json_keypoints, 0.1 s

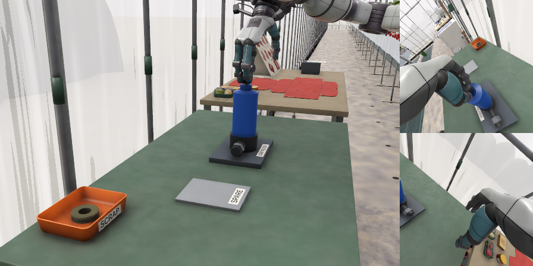R 778 -246 1027, 0 0 -100, 99 17 0, 94, tips 22 0 153, 30 115 155, 5 115 155. L 761 56 998, -1 1 -100, -10 -99 -1, 22, tips 20 -35 153, 33 -78 154, 8 -77 153. Base. Camera 556 1124 1171, 29 -91 -31, -95 -31 1
{"right": {"points": [777.5, -246.1, 1146.9, 721.3, -256.1, 1026.8, 833.9, -236.5, 1026.9], "thumb": [21.6, 0.4, 153.2], "index": [29.8, 114.9, 154.6], "middle": [5.5, 115.3, 154.6]}, "left": {"points": [761.3, 55.2, 1117.7, 758.4, 35.7, 997.5, 762.7, 77.0, 997.9], "thumb": [20.3, -35.5, 152.8], "index": [33.4, -77.9, 154.1], "middle": [8.0, -76.9, 153.2]}, "base": [0.0, 0.0, 0.000]}

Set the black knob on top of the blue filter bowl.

{"right": {"points": [778.4, -244.7, 1146.2, 722.0, -254.9, 1026.2, 834.7, -235.3, 1026.1], "thumb": [21.6, 0.5, 153.2], "index": [29.7, 114.6, 154.5], "middle": [5.5, 115.5, 154.6]}, "left": {"points": [762.3, 57.0, 1114.8, 754.8, 47.3, 994.7, 769.7, 69.5, 994.9], "thumb": [24.6, -61.0, 144.9], "index": [31.1, -63.6, 149.2], "middle": [8.1, -68.6, 149.8]}, "base": [0.1, 0.1, 0.000]}
